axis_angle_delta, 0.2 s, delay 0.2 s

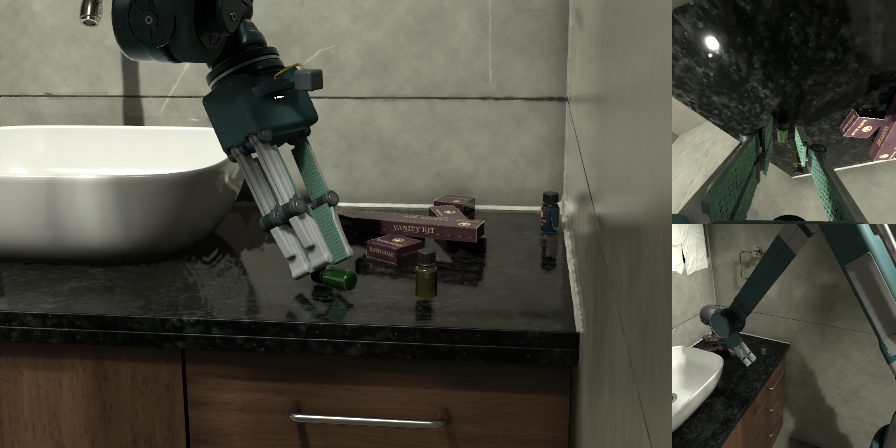R 742 295 44, 13 -49 -87, 97 24 0, 38. Camera 45 -712 400, 56 79 -26, 81 -58 -2

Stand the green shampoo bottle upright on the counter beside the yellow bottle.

position: 0.0 0.0 -0.8; rotation: 0.25 0.62 0.74 0.4
